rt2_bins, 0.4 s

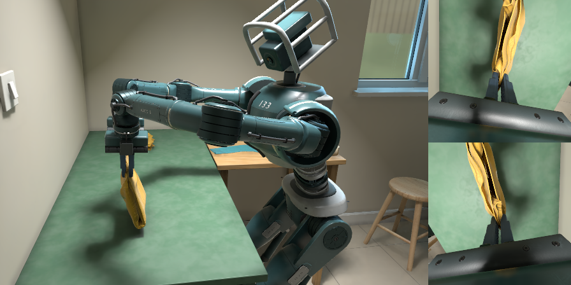R 543 -17 200, 2 10 -100, 100 3 3, 6. L 529 130 201, 4 -13 -99, -100 -4 -4, 8. Base. Camera 436 1079 616, -15 -93 -33, -99 15 3

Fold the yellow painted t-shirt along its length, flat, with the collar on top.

0 138 129 132 129 123 128 245 138 129 132 128 122 129 243 128 128 128
